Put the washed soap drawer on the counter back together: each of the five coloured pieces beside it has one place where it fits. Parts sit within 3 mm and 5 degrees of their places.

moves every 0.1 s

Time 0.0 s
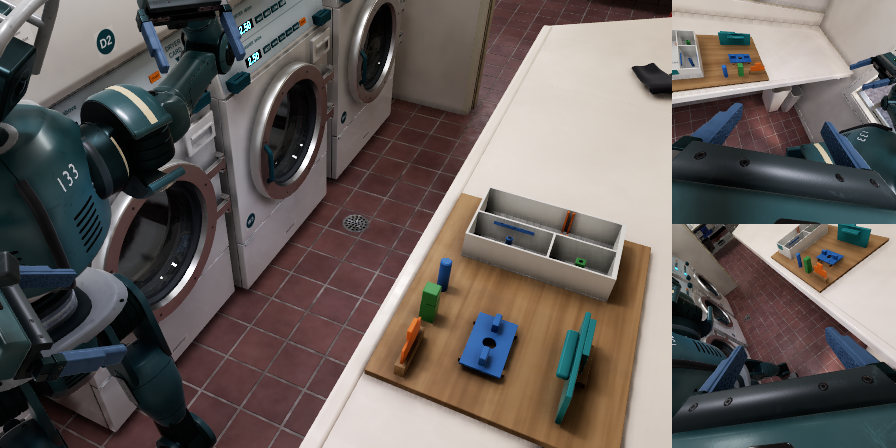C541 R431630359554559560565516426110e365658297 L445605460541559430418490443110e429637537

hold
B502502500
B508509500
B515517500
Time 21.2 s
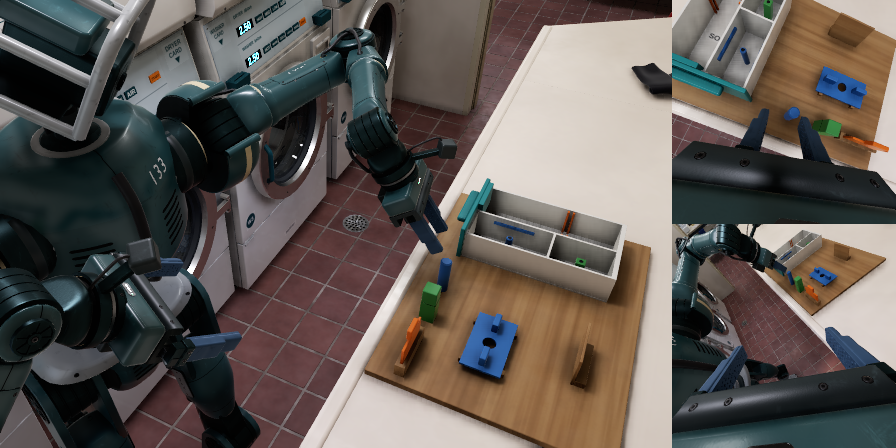C541 R460630364554559560565516426110e394658303 L537670435552585488476501403042e502628516

L497505490502499505500
L499503495500500502500
L500502498500500501500
hold
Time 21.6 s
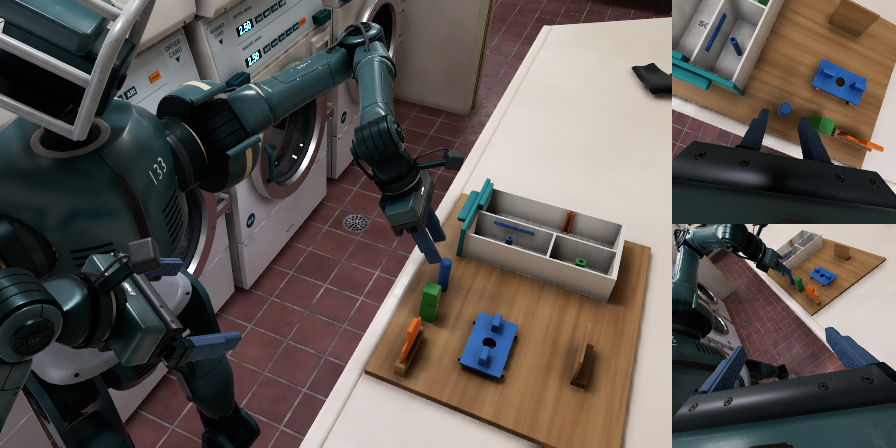C541 R460630365554559560565516426110e394658303 L537672432548587489477501403042e505624512

hold
hold
L504508499
L508516497
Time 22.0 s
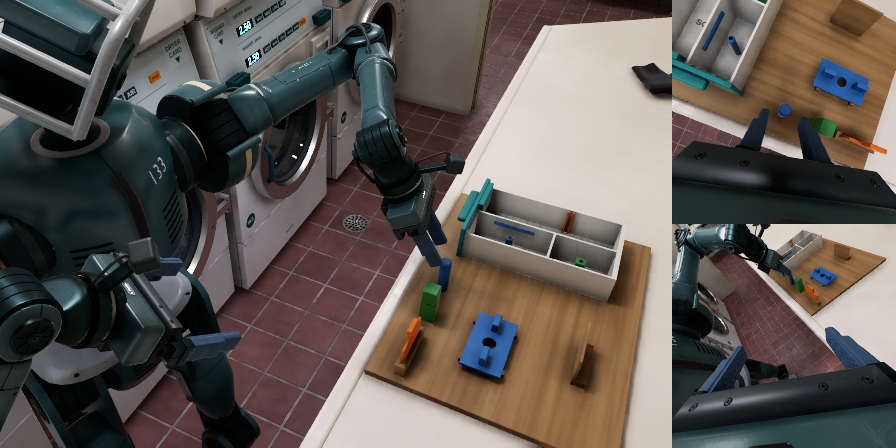C541 R460630365554559560565516426110e394658303 L538674431548587490477501403042e505624512

L510519496e505509497
L510518497499500500500
L507514499
L504508499500500500460
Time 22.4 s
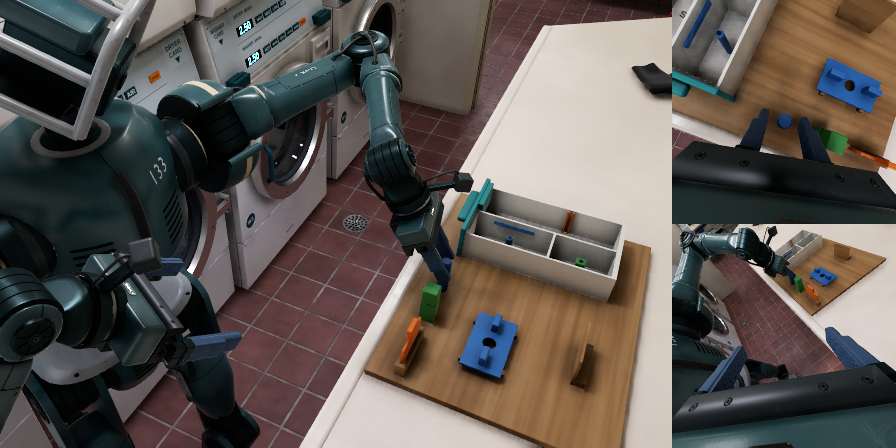C541 R460630365554559560565516426110e394658303 L541681430548587489477500403042e506627511

L503505499500500500460
L501503499500500500463
L500501500
hold
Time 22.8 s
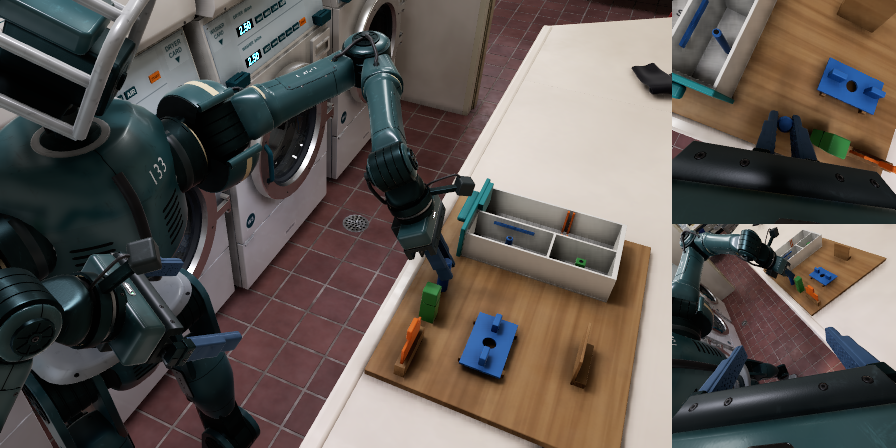C541 R460630364554559560565516426110e394658303 L542682430548587489477501403018e507627510

hold
L500490500
L501479500
L505468503
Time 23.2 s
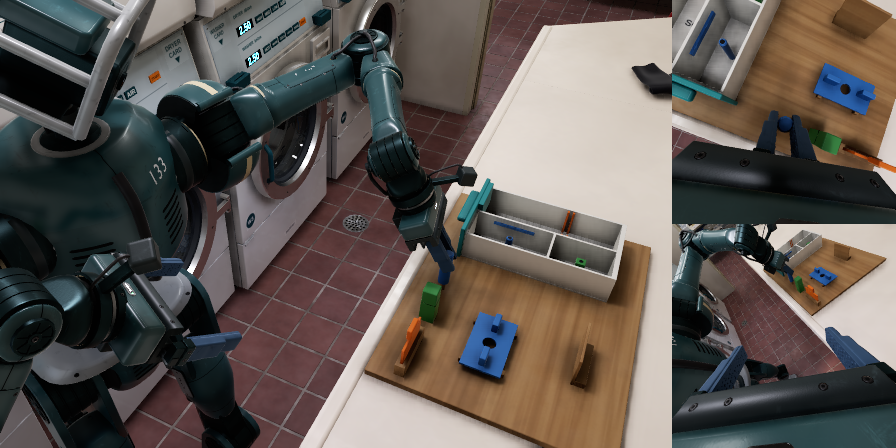C541 R460630364554559560565516426110e394658303 L542676430547587489477501403018e506627511

L512462508
L526469518
L538481526
L543492529
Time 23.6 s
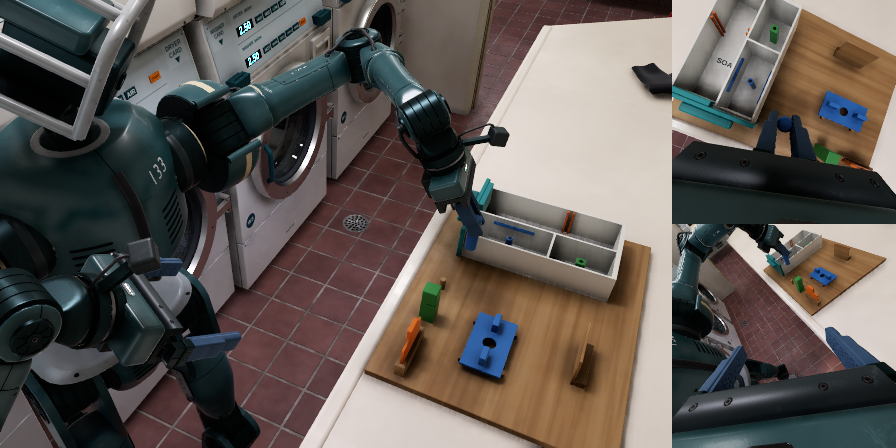C541 R460630364554558560565516426110e394658303 L555664439547588489477500403018e504628514

L542498528
L536501524
L529503520e497502504
L522505515e498499502
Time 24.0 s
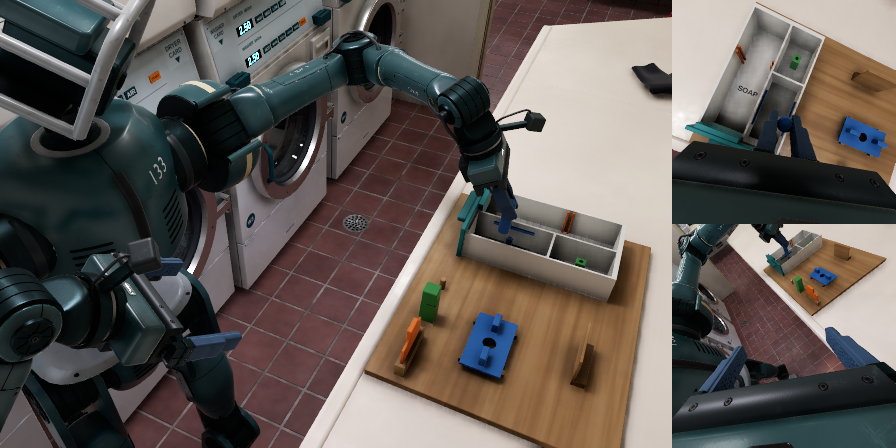C541 R460630364554559560565516426110e394658303 L569665450547588489477500403018e502630517

L515506510
L508506505
L503506501
L500504500
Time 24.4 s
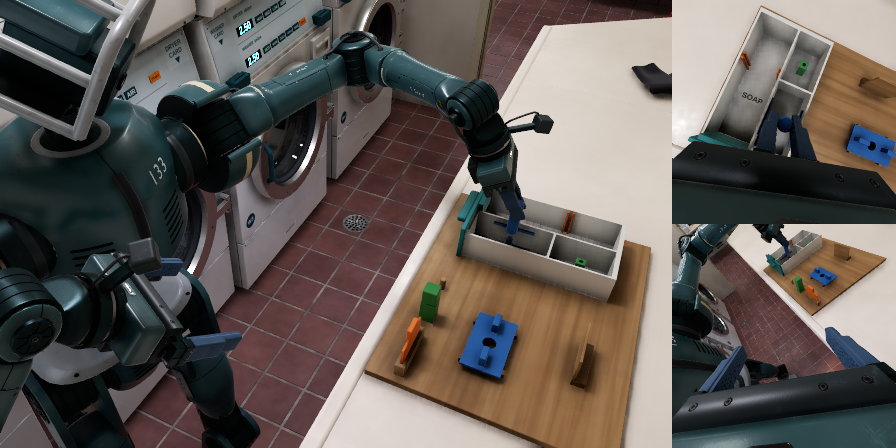C541 R460630364554559560565516426110e394658303 L572668452547587489477501403018e502630517

L499502500
hold
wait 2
L500502500
L500505499
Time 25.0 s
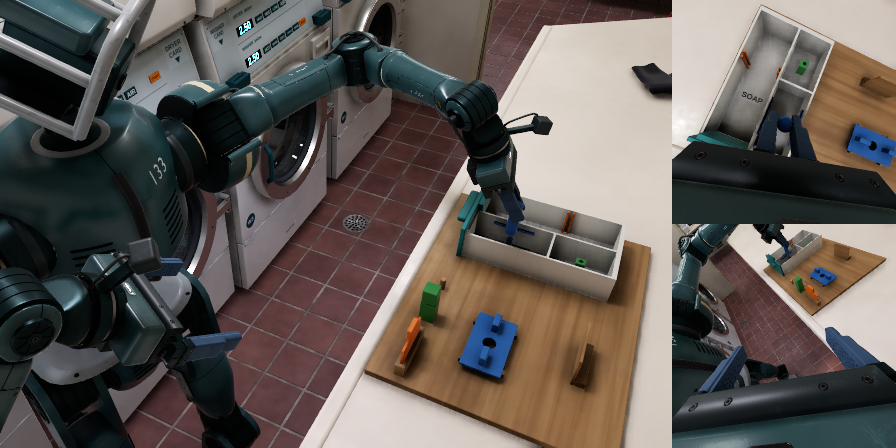C541 R460630364554559560565516426110e394658303 L572668452548587489477501403018e502631517

L501506499
L501506500
L500505500499500500500
L499505500
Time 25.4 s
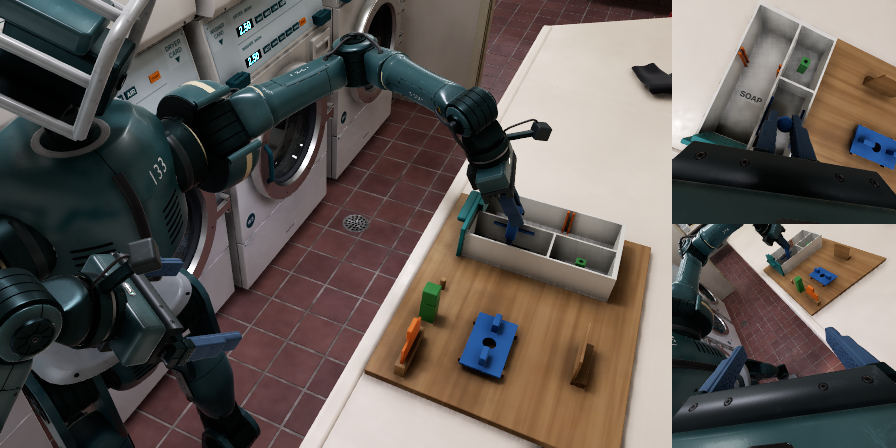C541 R460630364554559560565516426110e394658303 L572671451547587489477501403018e502631517

L500505500
L500505500
L500506500
L500506500
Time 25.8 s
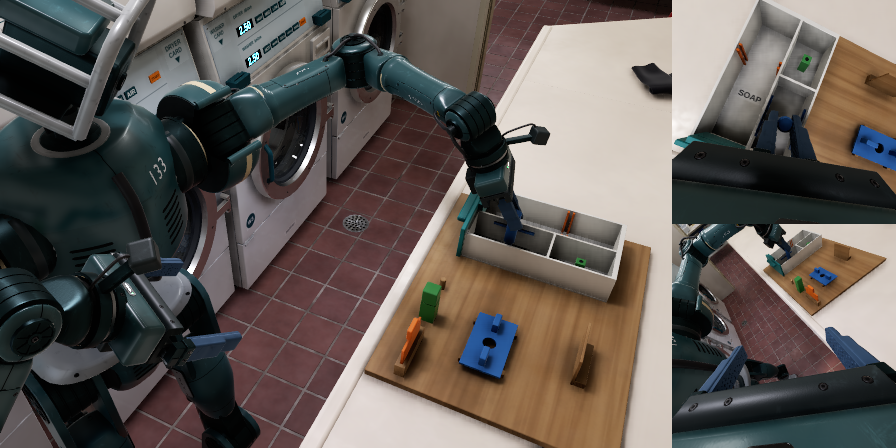C541 R460630364554559560565516426110e394658303 L572673451548587489477500403018e502632518

L500506500
L500505500
L500505500
L500505500
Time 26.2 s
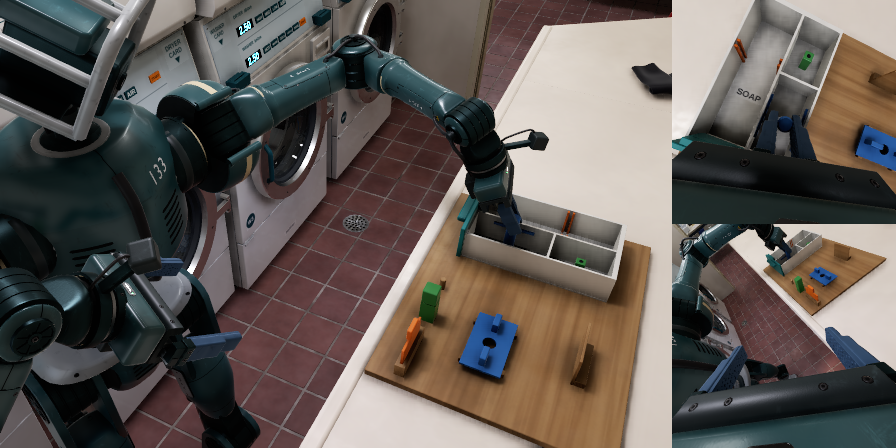C541 R460630364554559560565516426110e394658303 L572676451547587489477500403018e502632518

L500505500
L500505500
L500506500
L500506500
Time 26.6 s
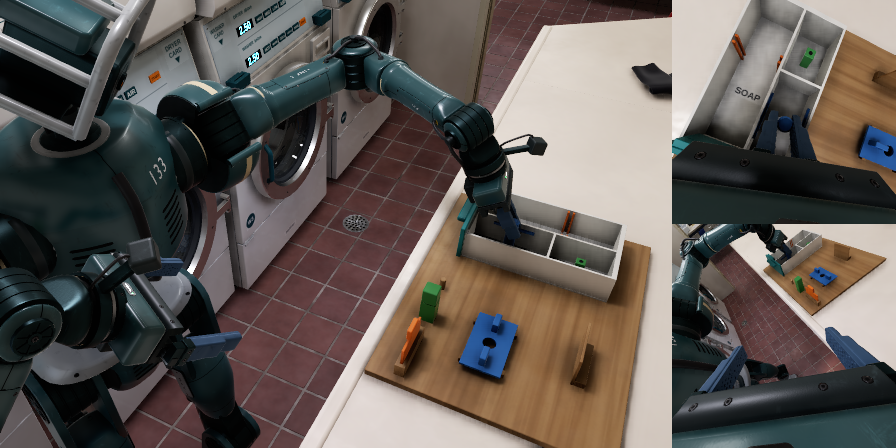C541 R460630364554559560565516426110e394658303 L572678451548587489477500403018e502633518

L500505500
L500505500
L500505500
L500505500500500500511
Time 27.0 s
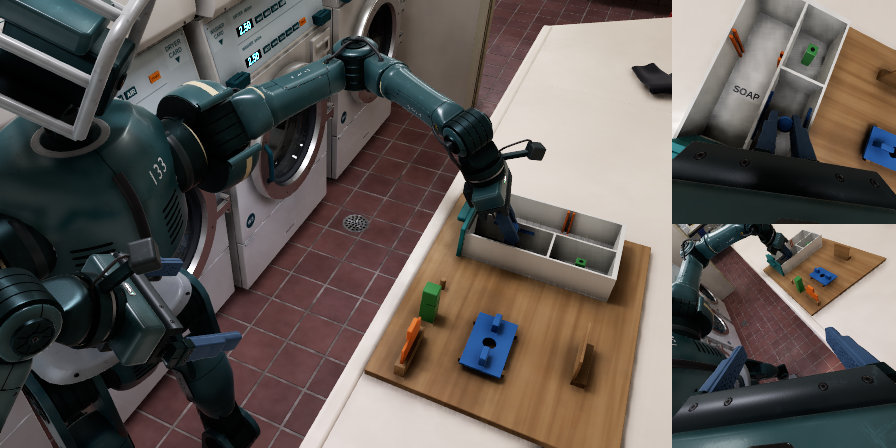C541 R460630364554559560565516426110e394658303 L572680451548587489477500403018e502633518

hold
L500501500
hold
hold
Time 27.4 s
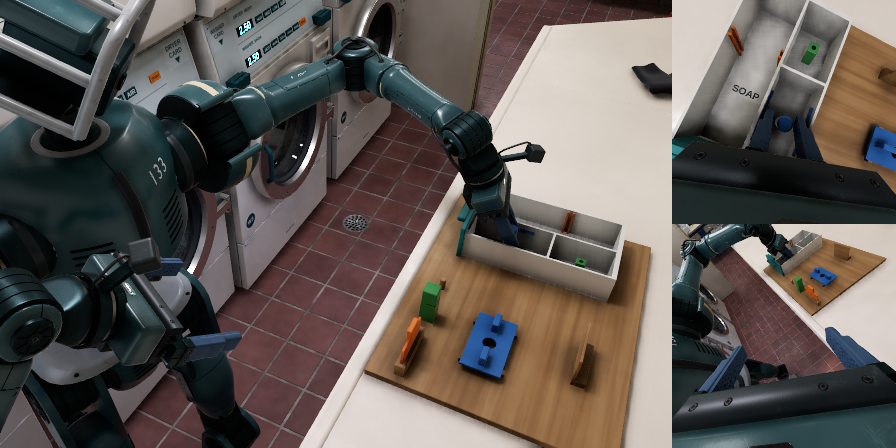C541 R460630364554559560565516426110e394658303 L572681451548587489477500403029e502633518

hold
hold
L499491500
L497481499500500500519
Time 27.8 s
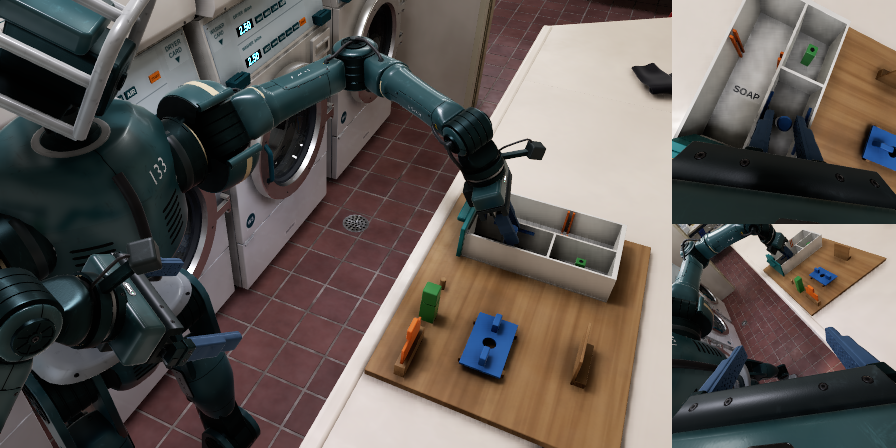C541 R460630364554559560565516426110e394658303 L572678451548587489477500403029e501633518

L488475491500501499500
L477475482500503499500
L467483474500505500500
L460493470500505500500
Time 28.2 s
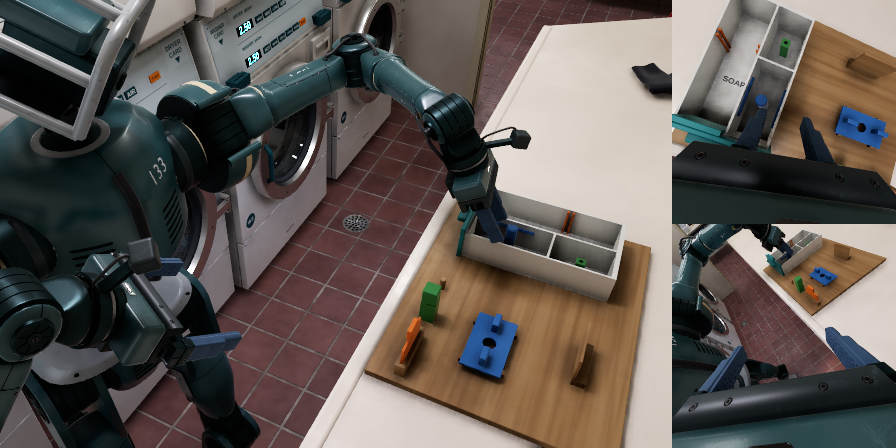C541 R460630364554559560565516426110e394658303 L561670442548587486472500404048e502631517

L458498468500505499500e505490492
L456498466500506499500e507485488
L456498466500506500500
L458500468500505500500
